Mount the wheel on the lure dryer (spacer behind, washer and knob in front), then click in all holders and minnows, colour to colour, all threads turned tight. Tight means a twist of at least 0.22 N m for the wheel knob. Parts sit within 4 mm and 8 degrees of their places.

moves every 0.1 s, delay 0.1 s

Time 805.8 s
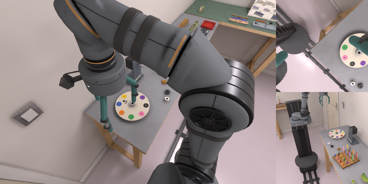C552 R480598308500600500416500554128e529542281

hold
B501500501
B504500504
B509500508
B514500512
B518500515
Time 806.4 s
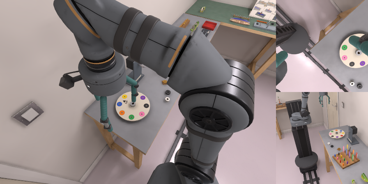C552 R480598308500600500416500554128e529542281

B522500519
B526500523
B531499527
B535498530
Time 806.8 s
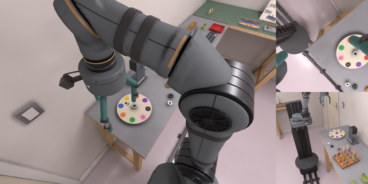C552 R480598308500600500416500554128e529542281

B540497533
B544495536
B548494539
B551492542
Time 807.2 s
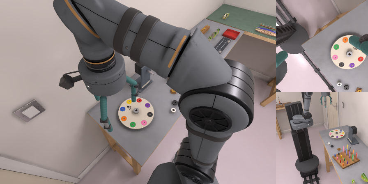C552 R480598308500600500416500554128e529542281

B554489544
B558487547
B561485549
B563482550
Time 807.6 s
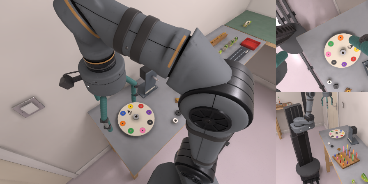C552 R480598308500600500416500554128e529542281

B564478551
B565474553
B566471554
B566469555
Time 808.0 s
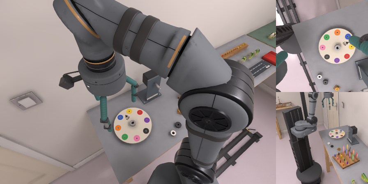C552 R480598308500600500416500554128e529542281

B565466555
B564462555
B562460554
B559458554
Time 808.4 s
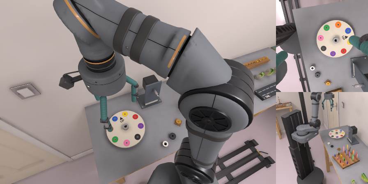C552 R480598308500600500416500554128e529542280

B556456554
B554455553
B550455551
B546454550
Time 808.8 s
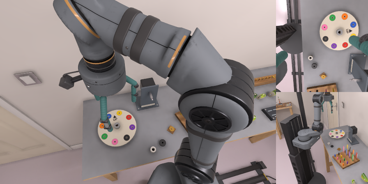C552 R480598308500600500416500554128e529542281

B542455548
B539456546
B534457544
B530458541
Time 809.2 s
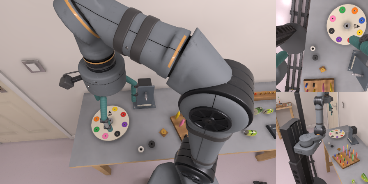C552 R480598308500600500416500554128e529543281

B527461538
B524464535
B521467533
B517470529
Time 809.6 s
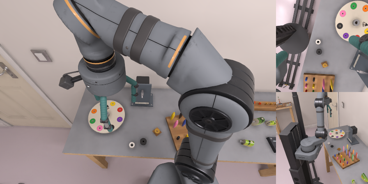C552 R480598308500600500416500554128e529543281

B514473526
B512477522
B509481519
B507485515
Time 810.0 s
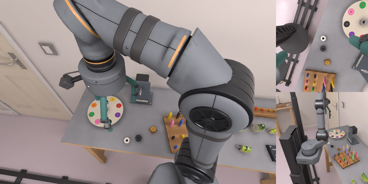C552 R480598308500600500416500554128e529543281

B506489511
B503493507
hold
hold
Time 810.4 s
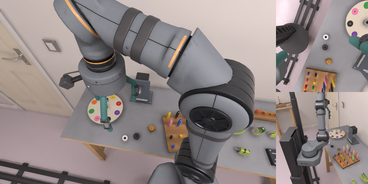C552 R480598308500600500416500554128e529542280

hold
hold
hold
hold
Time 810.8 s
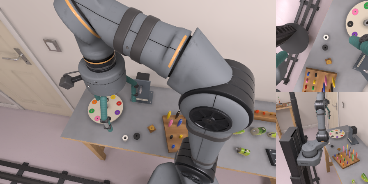C552 R480598308500600500416500554128e529542280

hold
hold
R500501500
R500506500e500506500
R500514500e500514500
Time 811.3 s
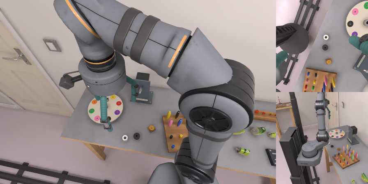C552 R480598308500600500416500554128e529542281

R500521500e501520500
R500525500e502521500
R500525500e501521500
R500522500e501520500
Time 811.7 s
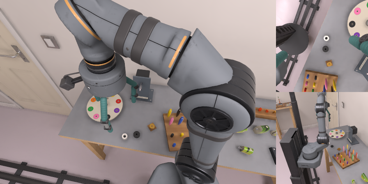C552 R480599308500600500416500554128e530542281

R500520500e500520500
R500519500e500520500
R500519500e500520500
R500519500e500520500
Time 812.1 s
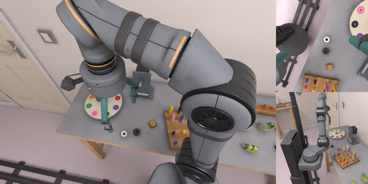C552 R480600308500600500416500554128e530542281

R500517500e499520500
R500512500e497519500
hold
hold
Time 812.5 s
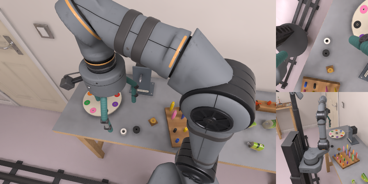C552 R480598308500600500416500554128e529542281

R500500500
hold
hold
R499503505500499500500
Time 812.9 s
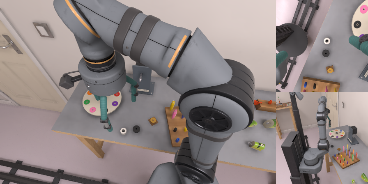C552 R480598308500600500416500554128e529542281

R498508512500497500460
R496518522500491500460
R494529528500485500460
R494542526500480500500
